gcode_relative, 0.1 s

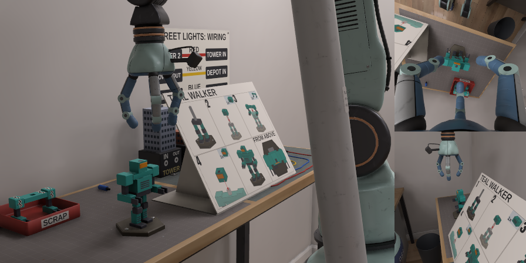R 315 107 229, -4 0 -100, 21 98 -1, 69, tips 0 -43 147, 37 21 146, -37 21 146. Base. Camera -304 788 370, 59 -79 -17, -80 -60 -1

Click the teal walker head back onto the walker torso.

M2
